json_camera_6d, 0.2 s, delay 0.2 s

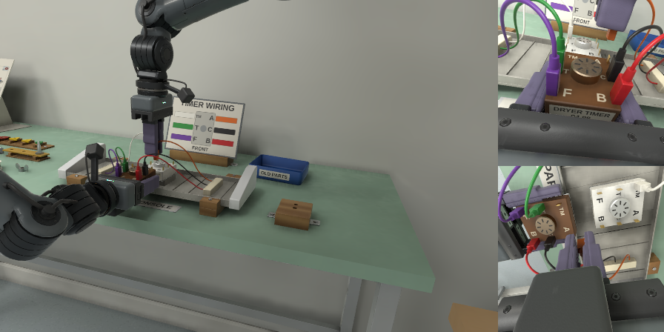R -217 -39 777, -8 95 32, 25 -29 92, 11. L -247 32 775, 25 -20 95, 96 14 -22, 62. Base. Camera 309, 7 -95 -30
{"right": {"position": [-0.217, -0.039, 0.777], "rotation": [-0.965, -0.150, 0.216, 0.252, -0.288, 0.924], "gripper": 0.011}, "left": {"position": [-0.247, 0.032, 0.775], "rotation": [0.091, -0.969, -0.231, 0.964, 0.144, -0.223], "gripper": 0.062}, "base": [0.000, 0.000, 0.000]}

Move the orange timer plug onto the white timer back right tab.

{"right": {"position": [-0.201, -0.049, 0.842], "rotation": [-0.965, -0.142, 0.219, 0.251, -0.278, 0.927], "gripper": 0.000}, "left": {"position": [-0.247, 0.032, 0.774], "rotation": [0.094, -0.968, -0.232, 0.963, 0.147, -0.224], "gripper": 0.052}, "base": [0.000, 0.000, 0.000]}
